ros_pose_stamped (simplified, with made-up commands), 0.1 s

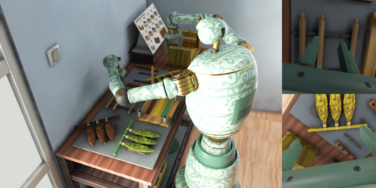R 505 -68 281, -1 0 -100, 6 100 0, 110. L 572 309 145, 9 -38 -92, -91 -40 8, 36. Base. Camera -717 1042 1156, 66 -45 -60, -59 -81 -5
right_pose: {position: {x: 0.5048, y: -0.0678, z: 0.2812}, orientation: {x: -0.028, y: -1.000, z: 0.000, w: 0.005}}
right_gripper: {position: 0.1100}
left_pose: {position: {x: 0.5719, y: 0.3089, z: 0.1453}, orientation: {x: 0.824, y: -0.529, z: 0.146, w: 0.140}}
left_gripper: {position: 0.0357}
base: {forward: 0.0000, left: 0.0000, turn_left: 0.000}

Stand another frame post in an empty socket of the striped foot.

right_pose: {position: {x: 0.5046, y: -0.0678, z: 0.2812}, orientation: {x: -0.028, y: -1.000, z: 0.000, w: 0.006}}
left_pose: {position: {x: 0.5890, y: 0.3264, z: 0.1317}, orientation: {x: 0.847, y: -0.517, z: 0.091, w: 0.085}}
base: {forward: 0.0002, left: -0.0001, turn_left: 0.000}
